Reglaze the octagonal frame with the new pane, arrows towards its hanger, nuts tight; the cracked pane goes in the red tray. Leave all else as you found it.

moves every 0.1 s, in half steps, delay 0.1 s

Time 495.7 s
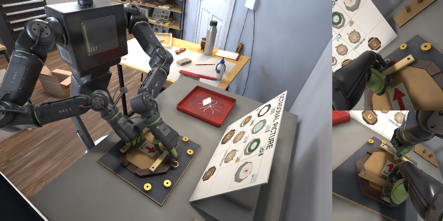C540 R473650382510598516585500447007t518529607i518558608m506544564r490542558l478541553e373609368 L503650363502600500416502554006t517468606i518439608m507455565r490458557l478459552e497596453

R500508502 L500504504e498494496
R500512502 L502504502e498492496
R498514502 L502506502e500492498
hold
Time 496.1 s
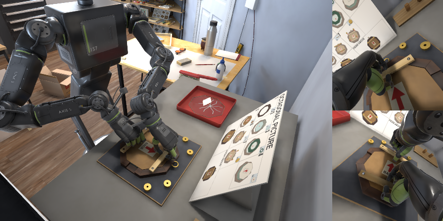C540 R473651382510598516585500447007t518529606i518558608m506544564r490542558l478541553e373609369 L503651363502600500416502554006t517468606i518439608m507455565r490458557l478459552e497594453

hold
hold
hold
R495508506502508498500t498501499i500497499 L498502504500500502500t500498499i501503498
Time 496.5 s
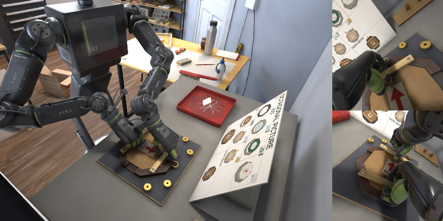C540 R473652382510598516585500447007t518530606i519558608m506544564r490542558l478541553e373610369 L503652363502600499416502554006t517468606i518439608m507455565r490458557l478459552e497593453

R493512507506514497500t499500500i500499500 L498504504t500499500i500501500
R495512508t500499500i500501500 L500504502500500502500t500501500i500499500
R497504506t501496501i500503500 L500500502t500504501i499497500
Rt500494501i499505500 Lt500506500i500495499
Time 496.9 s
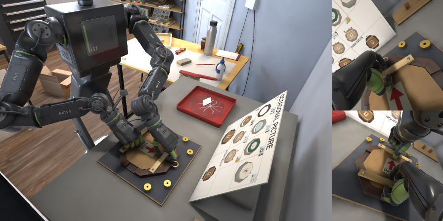C540 R472654382513598518581501442007t517529606i518559608m506544564r490542558l478541553e371611370 L503653363501600500416501554007t517469607i518438608m507455565r490458557l478459552e497594453

R498496504500502500500t499491502i498512500m500499504r500500502l500498502 L500490504t500508500i499492500m500501504r500501504l500501503
R494468497t499491502i499512500m500500506l500499504 L505464511t499504499i499494500m500501507
R488440485t499493500i499507500m500500506r500499506e490466479 L512438521i499497500m500501507e537466512
R476434463t500501499i500501500m500500506l500500502e473450475 L526436543t500499500m500500505r500500502l500500502e559458530
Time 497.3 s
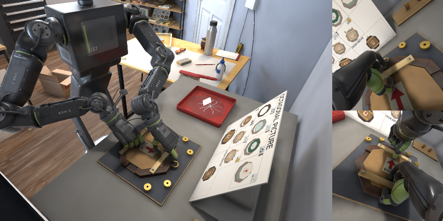C540 R472652382513597518581501441021t517521608i517569608m506544568r490541560l478540554e371610370 L503650364501600499416501554018t517476607i517431608m507456568r490459560l478460554e499593453

R465448450t500505499i500498500r500499505l500500502 L536450558r500500502e566470545
R476470463r500500502 L527472545m500500502
R491488489m500500501r500500502l501500502 Lr500500502l501500502
L500496504r500500502
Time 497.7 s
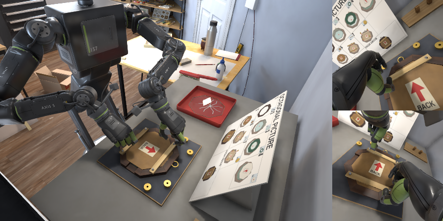C540 R466641373513598518581500441019t517523607i517570608m506544574r490540565l478540557e364601366 L509640373501600499416502554017t517475607i517430608m507456573r490459563l478460556e511587461

Rt500501500 Lr500500502
R500498502l500499501 Lr500500502l500500501
hold
L502498504r500501501l500501501
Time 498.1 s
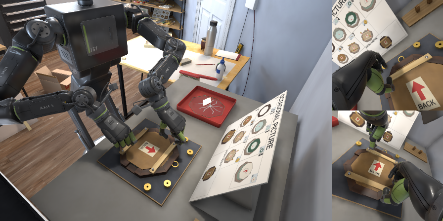C540 R466641373513597518581501441017t517525607i517570608m506544574r490540566l478539559e364601366 L509639373501600499416501554017t517475607i517430608m507457574r490459565l478460558e511587461

hold
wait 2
L500498504t500501501i500499502m500500501
Lt501506509i500492511m499499512
Lt500519516i501478517m498487533
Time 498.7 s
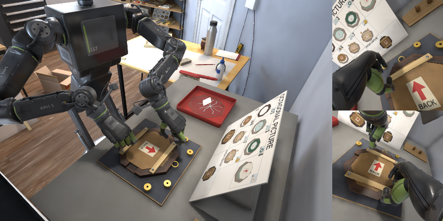C540 R466641373513597518581501441017t517525607i517570608m506544574r490540566l478539559e364601366 L510639373501600499416501554018t517476607i517429609m506457575r490460566l478461559e511587461

Lt500530515i504470513m499456546
Lt500529508i505477506m501443537
Lt498519501i506489501m502453517
Li504495499m501474502
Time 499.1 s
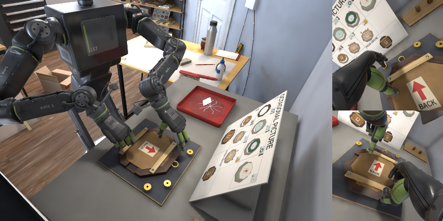C540 R466641373513597518581501441017t517525607i517570608m506544574r490540566l478539559e364601366 L510639373501600499416501554089t517508624i521397625m506409625r490460566l478461559e511587461

hold
hold
Lm500499500
Rt500499501i500501502m500500501
Rt501495508i500507510m500500510
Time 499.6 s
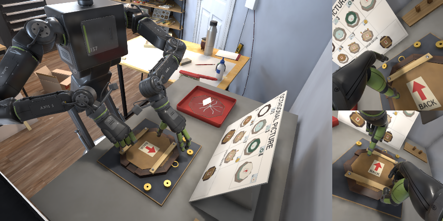C540 R466641373513597518581501441017t517525607i517570608m506544574r490540566l478539559e364601366 L510639373501600499416501554096t516512623i524398626m506393625r490460566l478461559e511587461

Rt502483516i501520517m499509531
Rt501471515i503530513m499538546
Rt500470508i506524506m500554539
Rt498481502i503515500m501547519
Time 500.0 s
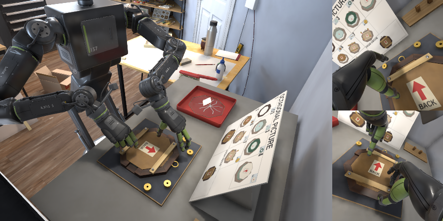C540 R466641373513597518581501441063t518502624i519597625m505564616r490540566l478539559e364601366 L510639373501600499416501554096t516512623i524398626m506393625r490460566l478461559e511587461

Rt497491499i504505499m501530503
Rm501514499
hold
hold
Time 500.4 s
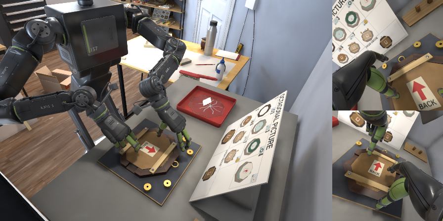C540 R466641373513597518581501441096t515488623i523602626m506605625r490540566l478539559e364601366 L510639373501600499416501554096t516512623i524398626m506393625r490460566l478461559e511587461

hold
R529496477496488502500t500511501i500491499m500487500 L512496515500512500500t499483501i500510500m500512500
R560492450490476503500t500516501 L527492529500526500500
R586488431485468504500t500515501i500491499m500487500 L540492541500536500500t500486501m500512500
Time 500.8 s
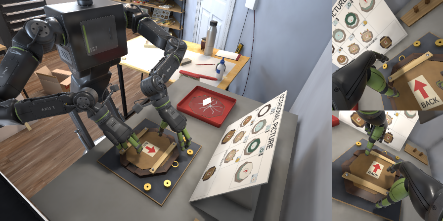C540 R468641371512598518582500443096t515490624i523600626m506603625r490540566l478539559e366601365 L510639374501600499418501557096t515508624i524400626m506396625r490460566l478461559e513587463

R597488422485464506500t500512500i501490500m500488500 L543492547500542502500t500488500i500508499m500512500
R600486416483462504500t500513500i500486500m500488500 L547492549500546502500t500486500i500510500m500512500
R596488416483462504500t500513500i500487500m500488500 L545496549502546500500t500487500i500511500m500512500
R587492423485466504500t500511500i500488500m500488500 L532508538500536500500t500489500i500512500m500512500e527494549
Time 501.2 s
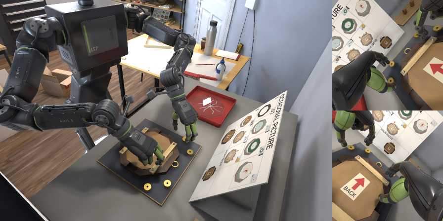C540 R490640351503600509595500470056t515511624i524581625m506583625r490540566l478539559e387599362 L521638384500600500442500581055t515486624i523416626m506415625r490460566l478461559e524586477

R578500434486470502500t500509500i500495500m500489500 L518522522500522500500t500497500i500512500m500512500
R557516452488478501500t500502500i500495500m500495500 L509528513500510500500t500499500i500505500m500505500
R529538473492488501500t500502500i500497500m500497500 L503528506500504500500t500498500i500504500m500505500
R509540489t500503500m500498500l501500500 L500522504t501489498i500505499m500505498r500500499l501500500
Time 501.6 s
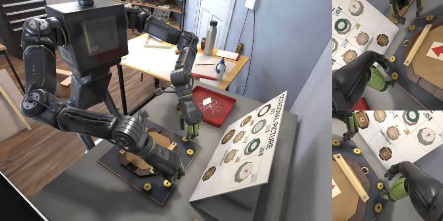C540 R504642338499600501599501489037t515520625i524573625m506572625r490540566l478539559e409595365 L525643388501600500454500589038t515480625i523427626m506427625r490460566l478461559e528587485

R500522500t501518496i499492498m500491497r500500498l501501498 Lt500497500i500502500m500502500r500499500
Rt500507499i500496500m500497500r500500499l501500500 Lt501489498i500507499m500506499r500499499
Rt500497501i500501501m500502501r501500500 Lt500504501i500499500m500499501r500500501
R498498502t499491502i501504501r500500501 Li500498500
